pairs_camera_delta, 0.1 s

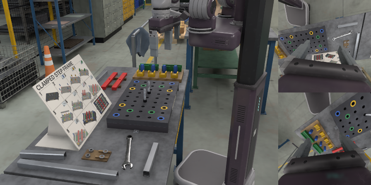R 184 -298 1625, 3 91 41, -56 35 -75, 94. L 84 -162 1110, 3 91 40, -56 35 -75, 94. Base. Camera 643, -3 -91 -40

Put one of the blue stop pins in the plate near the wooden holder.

R: position x=+0 y=+1 z=+0
